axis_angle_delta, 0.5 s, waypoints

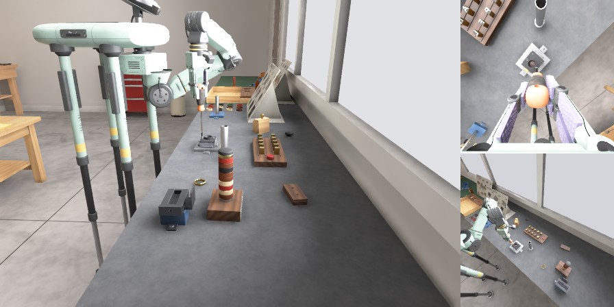R 487 -186 217, 0 0 -100, -62 -79 0, 31. Base. Camera 877 -1285 417, -22 91 -36, 97 24 0

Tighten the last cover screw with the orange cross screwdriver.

position: 0.1 -0.3 0.1; rotation: 0.00 0.00 1.00 64.2; gripper: 2.2
base: 0.0 0.0 0.0
